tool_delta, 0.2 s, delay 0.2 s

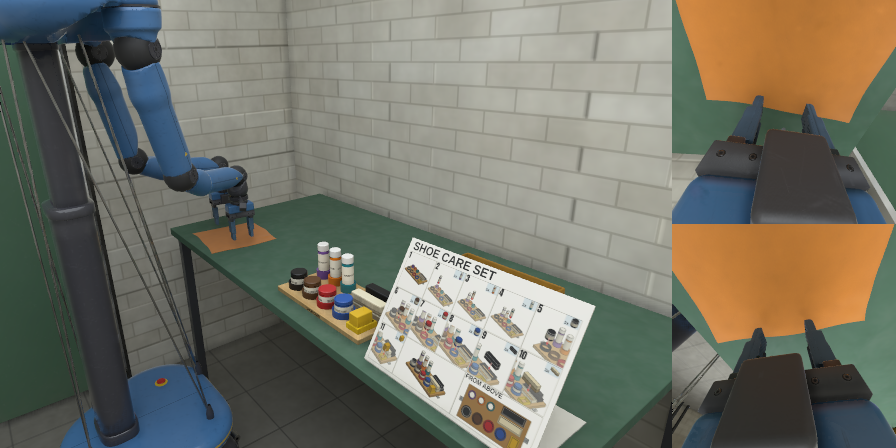R -367 639 1711, 0 100 -1, 86 0 51, 57. L -469 639 1887, 0 100 -1, -86 0 -51, 56. Base. Camera 680, -1 33 94, 100 3 0

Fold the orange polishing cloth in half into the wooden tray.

R500500504500500500500 L500500504500500500500 B500500500
